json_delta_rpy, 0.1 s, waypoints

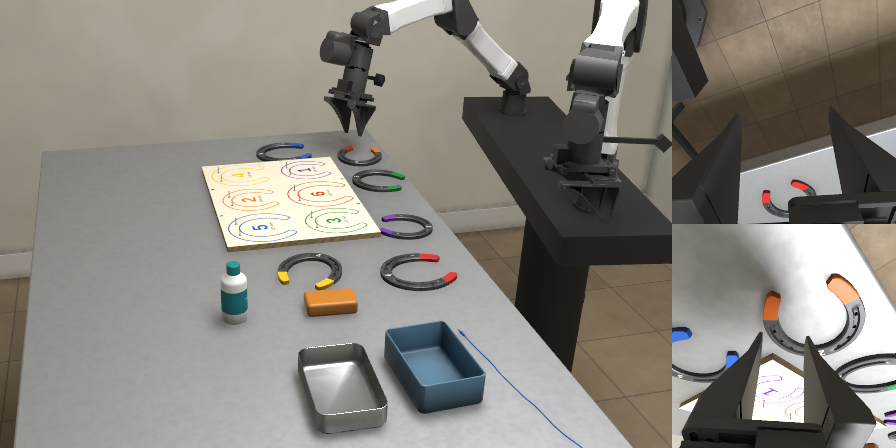R 513 -73 56, 20 24 -95, -78 63 0, 36. L 150 552 133, 2 7 -100, 6 100 7, 75. Camera 748 1897 778, -9 -89 -44, -100 9 2

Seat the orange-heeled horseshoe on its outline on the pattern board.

{"right": {"position": {"x": 17.6, "y": -5.7, "z": -9.1}, "rotation": {"roll": 1.1, "pitch": -0.8, "yaw": 2.3}}, "left": {"position": {"x": 0.2, "y": -0.1, "z": 0.0}}}
